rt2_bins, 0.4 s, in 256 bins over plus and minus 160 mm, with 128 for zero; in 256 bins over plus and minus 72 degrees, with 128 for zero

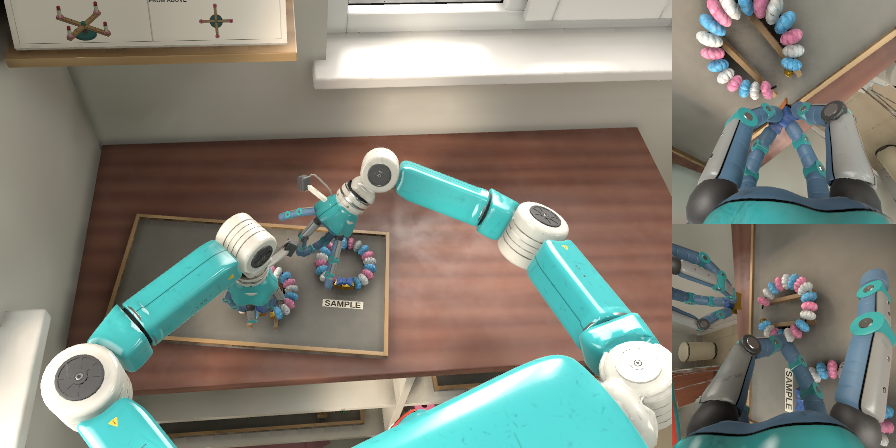R 542 6 113, -7 73 -68, 7 -68 -73, 0, tips 0 -6 122, 86 0 116, 0 5 122, -86 0 117. L 476 129 101, 1 0 -100, -43 -90 -1, 26, tips 0 19 122, 11 0 123, 0 -21 122, -11 0 123. Base. Camera -18 250 1080, 50 -28 -82, -43 -90 4

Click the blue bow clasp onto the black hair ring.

0 128 128 128 128 128 128 255 128 128 128 128 128 128 128 128 128 128 128 128 126 124 115 119 109 129 233 128 128 128 128 128 128 128 128 128 128 128 128 128 128 128
